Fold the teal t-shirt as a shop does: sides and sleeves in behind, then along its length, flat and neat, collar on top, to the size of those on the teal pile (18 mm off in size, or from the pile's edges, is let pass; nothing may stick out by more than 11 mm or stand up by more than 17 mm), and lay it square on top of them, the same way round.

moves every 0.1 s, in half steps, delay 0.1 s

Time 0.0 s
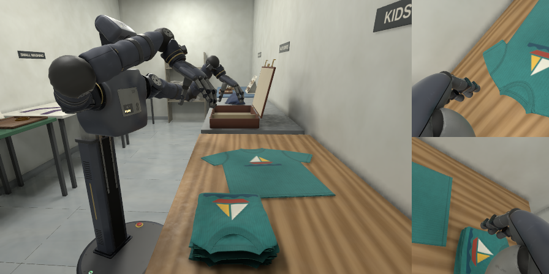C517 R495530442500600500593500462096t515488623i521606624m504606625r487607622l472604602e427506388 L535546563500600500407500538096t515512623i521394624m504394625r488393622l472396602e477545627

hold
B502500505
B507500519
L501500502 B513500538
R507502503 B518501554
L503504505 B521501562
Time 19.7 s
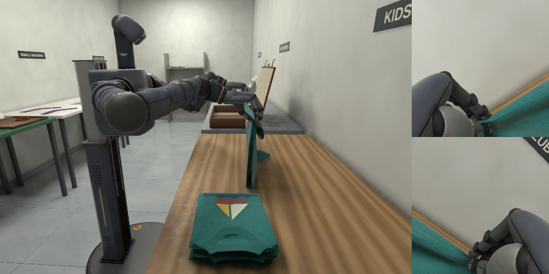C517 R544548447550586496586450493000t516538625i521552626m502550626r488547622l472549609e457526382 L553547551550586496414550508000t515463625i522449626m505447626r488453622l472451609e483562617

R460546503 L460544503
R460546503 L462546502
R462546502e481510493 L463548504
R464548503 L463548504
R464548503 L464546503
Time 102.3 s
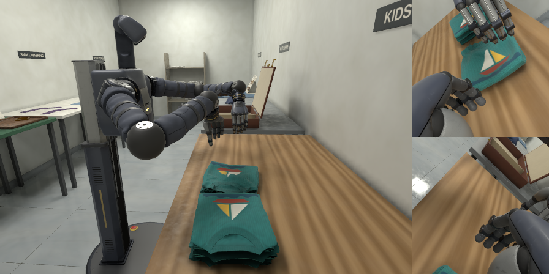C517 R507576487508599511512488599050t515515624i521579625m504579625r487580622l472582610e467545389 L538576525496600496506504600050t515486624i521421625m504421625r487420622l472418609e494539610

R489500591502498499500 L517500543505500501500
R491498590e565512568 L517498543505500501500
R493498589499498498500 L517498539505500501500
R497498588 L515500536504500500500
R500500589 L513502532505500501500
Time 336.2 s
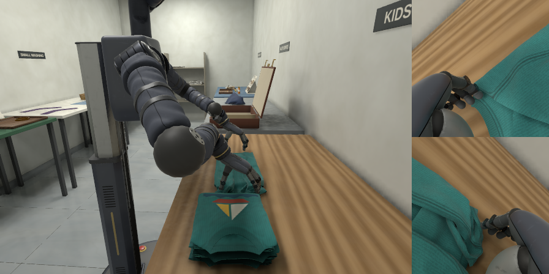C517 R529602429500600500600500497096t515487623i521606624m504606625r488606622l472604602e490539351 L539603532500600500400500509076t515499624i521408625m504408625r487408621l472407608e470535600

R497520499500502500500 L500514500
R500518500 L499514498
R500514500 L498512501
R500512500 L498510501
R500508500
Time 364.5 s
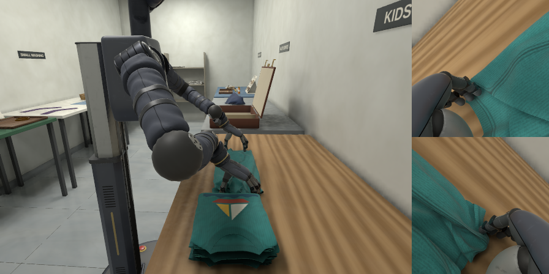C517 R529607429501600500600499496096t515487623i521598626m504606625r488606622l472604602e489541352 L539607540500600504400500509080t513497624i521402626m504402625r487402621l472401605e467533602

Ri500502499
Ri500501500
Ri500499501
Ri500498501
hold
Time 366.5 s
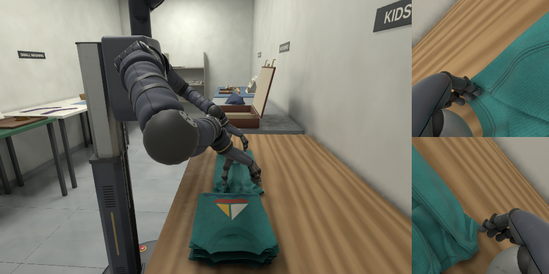C517 R529593429500600500596500529077t515503625i521594626m504595625r488596622l472597606e487527344 L540607540500600504400500509080t513497624i521402626m504402625r487402621l472401605e467533602

R498480501500464500500t500511500i500489500m500488500r500488500l500491503
R498484501500466500500t500513500i500489500m500488500r500488500l500491502
R498488501500468500500t500512500i500489500m500488500r500488500l500487501
R497494502500472500500t500510500i500488500m500488500r500488500l500488500
R497496502500476500500t500501500i500498500m500499500r500494500l500493500
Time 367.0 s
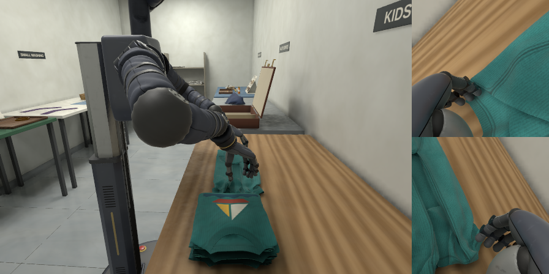C517 R528589429500600500583500556042t515520625i521576626m504577625r488577622l472579609e485519341 L540607540500600504400500509080t513497624i521402626m504402625r487402621l472401605e467533602

R497498502500480500500t501513497i500492499m500496499r500495500l500494500
R500498500500488500500t500503500i500495500m500495500r500496500
Rt501511498i500492499m500495499
Rt499497501i500499500m500498500
Rm500499500
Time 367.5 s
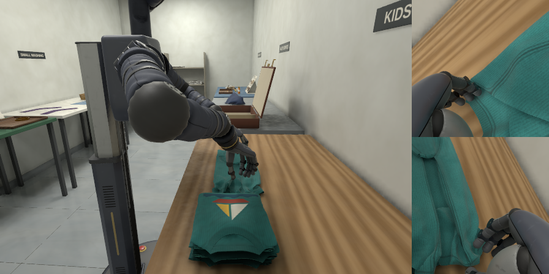C517 R528589430500600500577500564026t516529623i521568625m504571625r488571622l472573609e484518341 L540607540500600504400500509080t513497624i521402626m504402625r487402621l472401605e467533602

hold
Rt500499500r500499500
R497502502500496500500t500505500i500496500m500496500r500495500l500495500
R492504502498490501500t500505500m500495500
R488508503494486501500t500504500i500496500r500495500l501495500
R485508507494482501500t500504500i500496500m500495500r500495500l501494500
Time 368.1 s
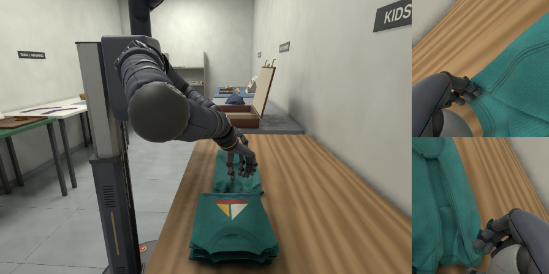C517 R527589430500600499575501567024t515528624i521567625m504568625r488566622l472569609e484518341 L540607540500600504400500509080t513497624i521402626m504402625r487402621l472401605e467533602

R484510508492478502500i500496500m500495500r500495500l500494500
R483510506492474502500t500504500i500496500m500495500r500495500l500494500
R480510505492474502500t500504500i500496500m500495500r500495500l500494500
R476512507490472503500t500504500i500496500m500495500r500495500l500494500
R477512509490470503500t500504500i500495500m500495500r500495500l500494500
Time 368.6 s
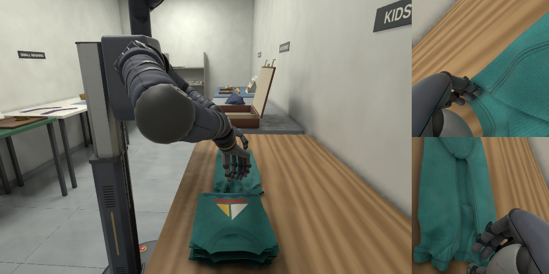C517 R522592431499600491557508582011t515534624i521560625m504559625r488558622l472560610e487520342 L540607540500600504400500509080t513497624i521402626m504402625r487402621l472401605e467533602

R479514508490470503500t500504500i500495500m500495500r500495500l500494500
R477514509490472503500t500504500i500495500m500495500r500495500
R477512509490472503500t500504500i500495500m500495500
R478512506490472503500t500505500i500495500
R478512506490472503500t500504498i500497499m500499499e523504512
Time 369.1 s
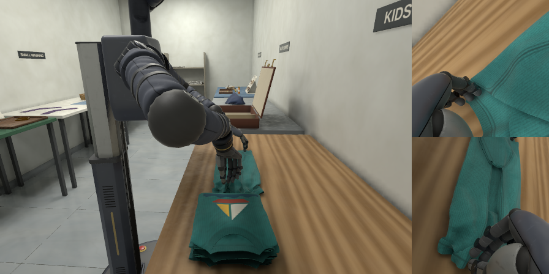C517 R516596433500598482533517593000t515540624i521553626m504552625r488551622l472553610e492522345 L540607540500600504400500509080t513497624i521402626m504402625r487402621l472401605e467533602

R481512507492476502500t501517494i499490496m501495498
R483510506494478501500t503529486i498484493m501492496
R484508505494480501500t502519492i499489495m500495498
R486506504494482501500t502509497i500492497m500498499
R490508503496488500500t501500500i502497499m499500500
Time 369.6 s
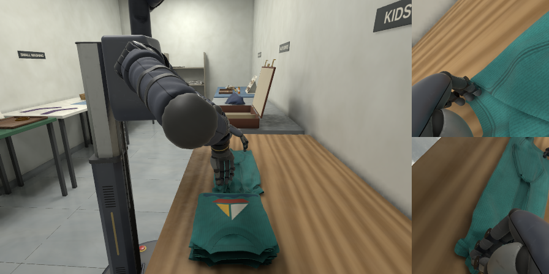C517 R512598434502597476514524596000t514545623i519553626m504550625r488551622l472553610e496524347 L540607540500600504400500509080t513497624i521402626m504402625r487402621l472401605e467533602

R497512502498496501500
R498516501t500500499
R500520500t501509496i499493498m501497499r500496500l500496500
R500520500t503522489i498486494m501494497
R500522500t505533481i498480490m501491495
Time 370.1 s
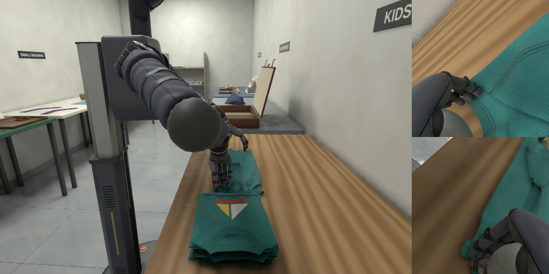C517 R511603435503596474509526596000t514544623i521552626m504549625r488549622l472551610e497526349 L540607540500600504400500509080t513497624i521402626m504402625r487402621l472401605e467533602

R500520500i498480490m501491495
R500516500t506530483
R500510500
Ri498480490
hold
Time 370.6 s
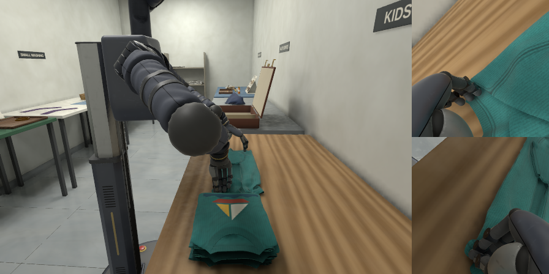C517 R511607435503597474509526596000t514549621i521551625m503549624r488547622l472549610e497528350 L540607540500600504400500509080t513497624i521402626m504402625r487402621l472401605e467533602

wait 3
R500502496
R499502491
R498502489i498479490
R497500488
R498500485
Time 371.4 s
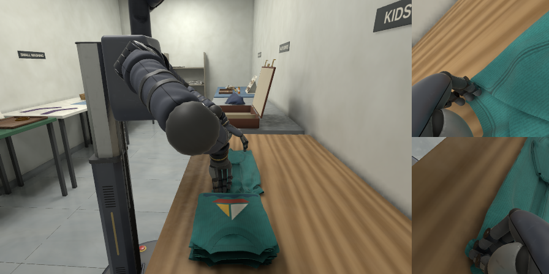C517 R510607433503597474509526596000t513549621i521552626m503549625r488547622l472549610e496527348 L540607540500600504400500509080t513497624i521402626m504402625r487402621l472401605e467533602

R498502485
R499502487
R499500487t506529483
R499500487
R499502491
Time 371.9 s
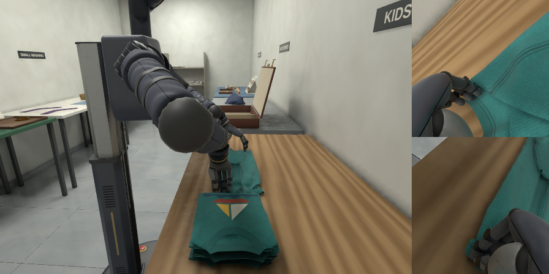C517 R510607429503597474509526596000t513549622i521552626m503549625r488547622l472549610e493524346 L540607540500600504400500509080t513497624i521402625m504402625r487402621l472401605e467533602

R500502496m502490495
R501500497
hold
hold
hold
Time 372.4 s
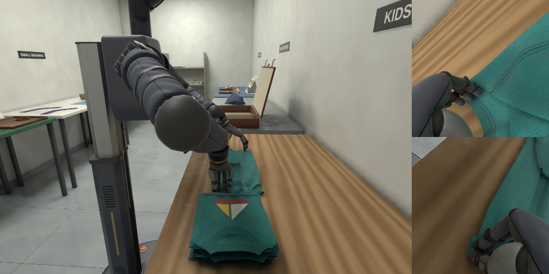C517 R510607428503597474509526596000t516548622i522553626m508550625r488547622l472549610e493524346 L540607540500600504400500509080t513497624i521402625m504402625r487402621l472401605e467533602

hold
R500494500
R502486499
R503480498
R502476499
R502474499
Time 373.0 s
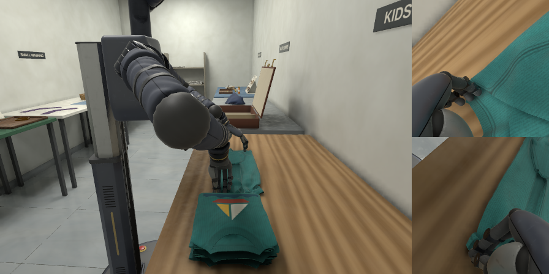C517 R510603428503597474509526596000t516548622i522553626m508550625r488547622l472549610e492522345 L540607540500600504400500509080t513497624i521402626m504402625r487402621l472401605e467533602

R502476499
R503480498
R502482499t502520489i498483492m497494496r500504500l500504500
Rt501513493i499488495m496496498
Rt500505497i500492497m497499499
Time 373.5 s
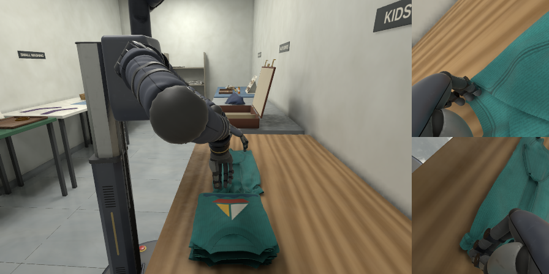C517 R511598428503597474509526596000t514548622i521553626m505550625r488550622l472551609e491520344 L540607540500600504400500509080t513497624i521402626m504402625r487402621l472401605e467533602

R500500500t500497500i501497500m498501501
Rt500496500
R503500501
R511498503
R519494505
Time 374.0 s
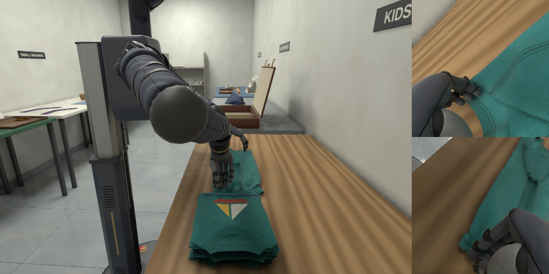C517 R512598428503597474509526596000t514544622i522552626m503550626r488551622l472552610e492520344 L540607540500600504400500509080t513497624i521402625m504402625r487402621l472401605e467533602

R527492507
R530492507m501500500
R535492507
R540494508
R542496507m500499499e526494512
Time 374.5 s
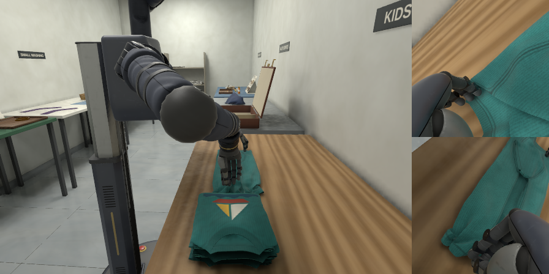C517 R520596430503597474509526596000t514543622i522552626m504551626r488551622l472553610e496520347 L540607540500600504400500509080t513497624i521402625m504402625r487402621l472401605e467533602

R544498506e526498517
R545498505t501501500
R545500505
R545502505
R544506504
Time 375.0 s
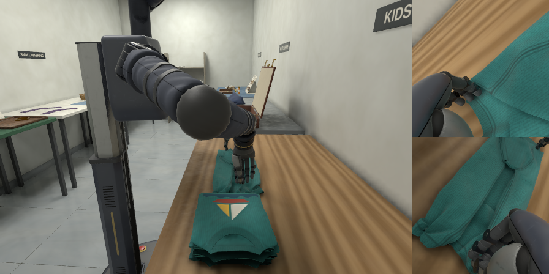C517 R531596431503597474509526596000t514544622i522552626m503550626r488551622l472553610e501520350 L540607540500600504400500509080t513497624i521402625m504402625r487402621l472401605e467533602

R542508503t501501500
R540510501i499498499m501499499
R538510500
R533510501
R527510502
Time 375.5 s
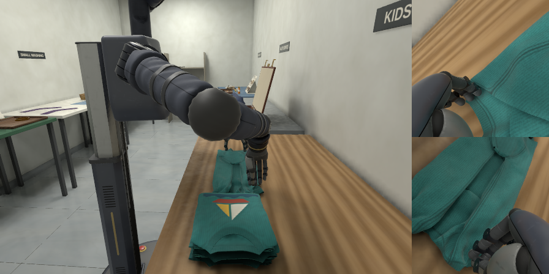C517 R543598432503597474509526596000t514544622i522552626m504551625r488551622l472553610e507522354 L540607540500600504400500509080t513497624i521402625m504402625r487402621l472401605e467533602

R522510501i500498500
R512512500
R503514498
R499516498
R500518500
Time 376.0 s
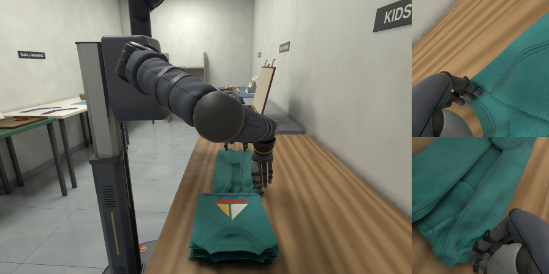C517 R546602432503597474509526596000t514544622i522552626m504551625r488551622l472553610e508524356 L540607540500600504400500509080t513497624i521402625m504402625r487402621l472401605e467533602

R500518500
R500518500
R500518500t502514495i499491496m500494498r500496500l500496500
R500514500t504527487i498484492m501491495
R501506497t505532482i497480490m501489494
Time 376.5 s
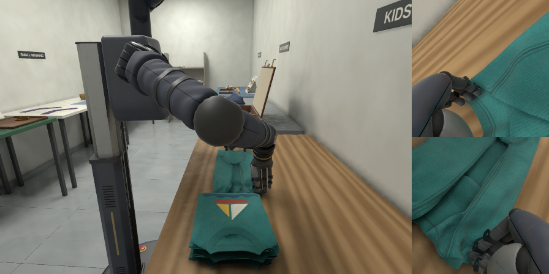C517 R546606432503597474509526596000t513547622i520551625m504550626r488548622l472550610e508526357 L540607540500600504400500509080t513497624i521402625m504402625r487402621l472401605e467533602

R500502493
R500502488t508531484
R500502484i499479490
R500502484t506529483
R499502482t506529483
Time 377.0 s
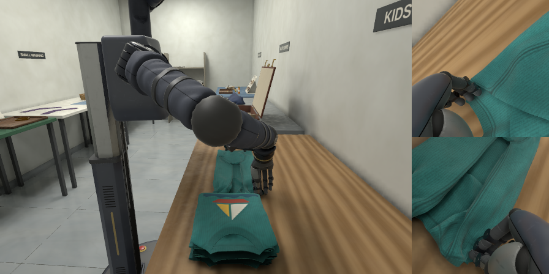C517 R546606429503597474509526596000t514549622i522551626m506552626r488547622l472549610e507525355 L540607540500600504400500509080t513497624i521402625m504401625r487402621l472401605e467533602

R500502484e496490493
R501500486
R502500487
R498500489
R497494495
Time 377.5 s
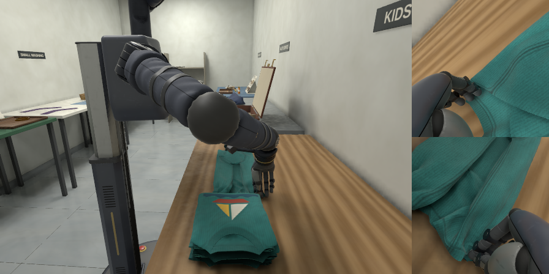C517 R546606426503597474509526596000t514549622i522551626m506552626r488547622l472549610e505523353 L540607540500600504400500509080t513497624i521402625m504401625r487402621l472401605e467533602

R496486498
R497476502
R495472503
R494472501
R496472500
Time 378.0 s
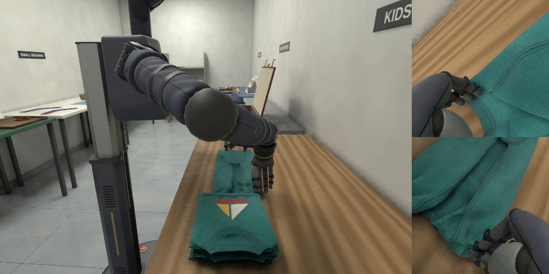C517 R545602426503597474509526596000t514549622i522551626m506552626r488547622l472549610e504522352 L540607540500600504400500509080t513497624i521402625m504401625r487402621l472401605e467533602

R496476500t504518491i498485493m499491495r499502500l500501500
R497480502t503513493i499489495m498494496r500504500l501504500
Rt502507496i498493497m499495497r500504500
R500496500t501502498i498498500m500497499l500503500
Rt501496501i499501501m500498500
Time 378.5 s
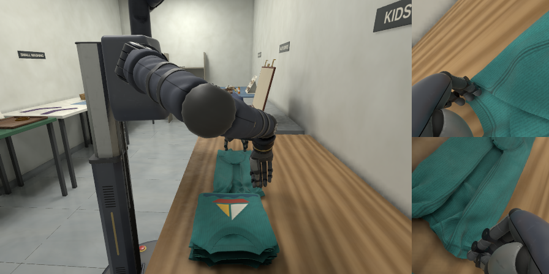C517 R544597426503597474509526596000t513549621i523550625m503552626r488551622l473552610e503520351 L540607540500600504400500509080t513497624i521402625m504401625r487402621l472401605e467533602

Rt501496501m500499500
hold
Rt501497500i501500500
R495498503t501494501i501503501m500502500r499503500l500503500
R489494505502500499500t500484502i500513502m499511501r499512501l498510501 L499500503
R481490507504500500500t500475502i501521502m499517501r500516500l499516501 L501500506
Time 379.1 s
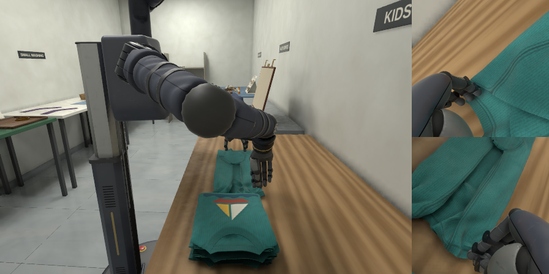C517 R543596426503597474509526596000t513543622i524552626m503553626r487553622l472554610e503519351 L540607540500600504400500509080t513497624i521402625m504402625r487402621l472401605e467533602

R476486507504500500500t500478501i500521501m501517500r501518500l501515500 L500500507
R475484508506500499500t501486500i499515499m501513499l501511499 L501500509
R473484509507500500500t501495500i498509498r500508500l501508499 L501500509
R470486511507500500500i498502498l500506499 L501500509
R466488514507500500500 L501500509
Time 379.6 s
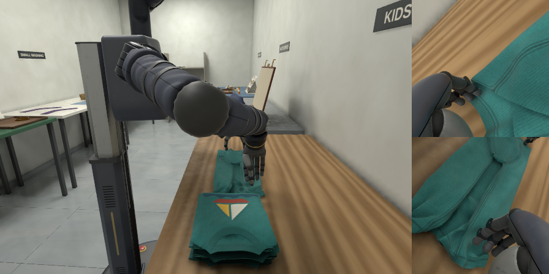C517 R538593428503598479509521597040t514519623i523575627m503573626r488573622l472573610e500518348 L540607542500600504400500509080t513497624i521402625m504401625r487402621l472401605e467532602

R466488514507500500500t501500501m501500500 L501500509
R465490512509500499500t501501501m501500499 L500500512
R463494513509500499500 L500500512
R463498513509500499500 L501500509
R464500515509500499500 L501500509
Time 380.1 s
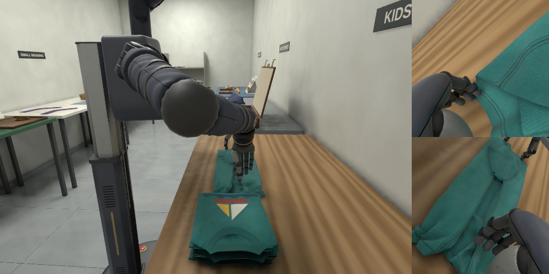C517 R527590432504599487509513599040t515520624i521575626m504574625r488575622l472577609e494518345 L540607545500600504400500510080t513497624i521402625m504401625r487402621l472401605e465531603

R466502514509500499500 L502500511
R468500513509500499500 L502500511
R470500511509500499500 L501500509
R470500511509500499500 L500500507
R474500511507500500500 L500500507
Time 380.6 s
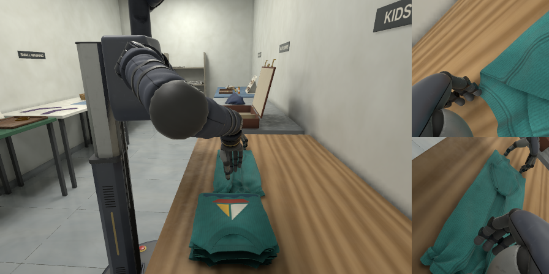C517 R519590436505600495509505599040t515520624i521575626m504574625r488575622l472577609e490518343 L540607548500600504400500509080t513497624i521402625m504401625r487402621l472401605e464530604

R477500509507500500500 L500500507
R481500507 L501500506
R486500504
R495500503502500499500 L501500502
hold
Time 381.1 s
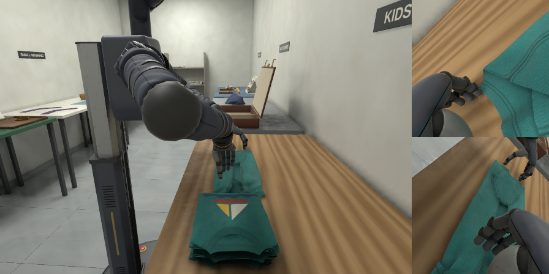C517 R514590438505600499509500600040t515520624i521575626m504574625r488575622l472577609e489518342 L540607549500600504400500509080t513497624i521402625m504401625r487402621l472401605e464529604

R500500500
hold
hold
L500482496498502501500
L499466491497504499500
L500454488497504499500
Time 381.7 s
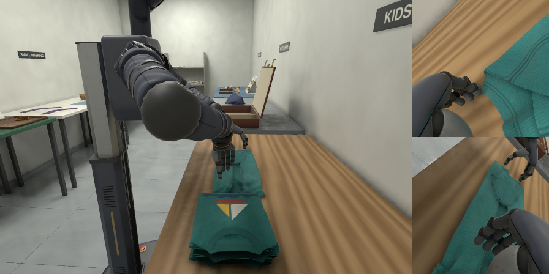C517 R514590439505600500509500600040t515520624i521575626m504574625r488575622l472577609e488518342 L540605548500600503401500510080t513497624i521402625m504401625r487402621l472401605e464529604

L502452485497506499500e504476507
L504454484497506502500
L503460482497508502500
L502470476498512501500
L501478474499514498500
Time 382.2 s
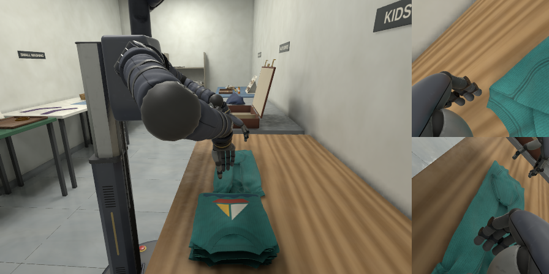C517 R514590439505600500509500600040t515520624i521575626m504574625r488575622l472577609e488518342 L541593543500600501402500518080t513497624i521402625m504401625r487402621l472401605e465523606

L500488481499510498500
hold
hold
hold
L502492485500510500500t502490501i500508500m500509500r500509500l500507503
L503484466500518500500t502486501i500512500m500512500r500513500l500510504
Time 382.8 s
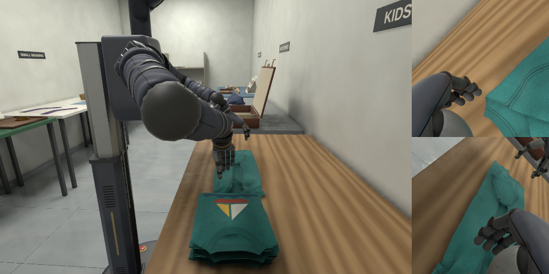C517 R514590439505600500509500600040t515520624i521575626m504574625r488575622l472577609e488518342 L541591541501600500403500522080t513497624i521402625m504401625r487402621l472401605e466523606

L503482454501522502500t502488500i500511500m500512500r500513500l500510503
L504484449501524502500t501491500i500511500m500512500r500513500l500511501
L503484444500526500500t500499500i500511500m500512500r500512500l500512500
L504484441498526501500t500499500i500510500m500510500r500505500l500504500
L504486437498524501500t500498500i500505500m500505500r500504500l500505500
